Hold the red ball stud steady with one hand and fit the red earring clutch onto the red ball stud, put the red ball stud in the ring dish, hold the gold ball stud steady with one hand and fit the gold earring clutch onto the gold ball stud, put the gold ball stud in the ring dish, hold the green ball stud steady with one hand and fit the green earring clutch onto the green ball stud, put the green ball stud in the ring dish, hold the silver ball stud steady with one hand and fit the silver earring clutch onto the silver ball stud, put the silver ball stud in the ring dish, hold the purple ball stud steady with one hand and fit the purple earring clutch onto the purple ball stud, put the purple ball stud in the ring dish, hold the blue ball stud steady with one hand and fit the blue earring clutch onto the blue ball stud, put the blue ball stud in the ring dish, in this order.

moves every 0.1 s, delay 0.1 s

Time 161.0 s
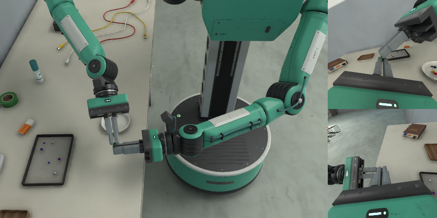C548 R464677377519548414403496476004e408625499 L464684376401500485486543589006e599687431

hold
R502499499
R502500499
hold
R501500499
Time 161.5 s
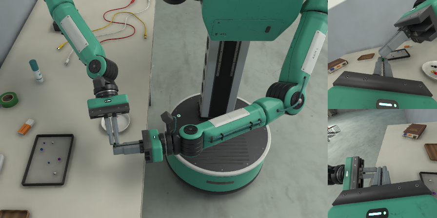C548 R465677377519548414403496476004e408625499 L465684376401500485486543589006e599687432

R501500499
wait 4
R501501499
hold
R501501499
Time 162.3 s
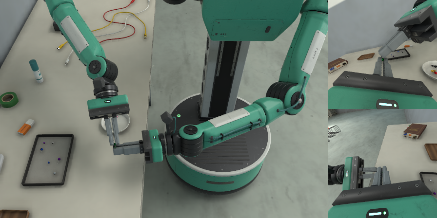C548 R465677376519548414403496476004e408625499 L465684376401500484486543589006e599687432

hold
hold
R501501499
R502502498
hold
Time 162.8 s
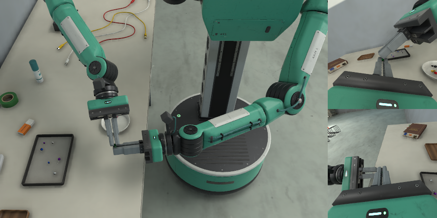C548 R465678376519548414403496476004e408625499 L464684376401500485486543589006e599687432

hold
R501500500
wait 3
R501498500
R501497501
R501497501
